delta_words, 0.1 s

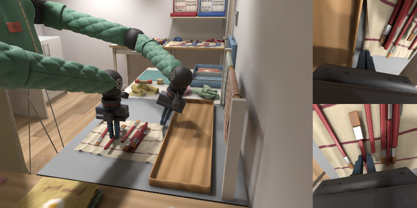R -163 463 826, 0 100 0, 97 0 -24, 11. L 25 467 951, -33 94 7, -92 -34 20, 2. Base. Camera 494, 0 38 93, 100 1 0

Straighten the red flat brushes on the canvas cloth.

R right 4 down 6 away 14 cw 2 close 2 L near 1 tipaway 0 open 3 B500500500
